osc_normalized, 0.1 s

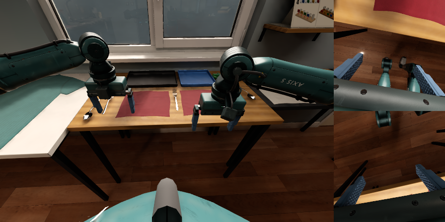R 386 -151 133, 0 0 -100, 0 100 0, 110. L 455 186 149, 0 0 -100, 0 -100 0, 110. Base. Head 0 42. Camera 111 0 446, 75 0 -66, 0 -100 0

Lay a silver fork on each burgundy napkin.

[0.000, 0.000, 0.000, 0.000, 0.000, 0.000, -1.00, 0.000, 0.000, 0.000, 0.000, 0.000, 0.000, -1.00, 0.113, -0.019, 0.000, 0.000, 0.000]
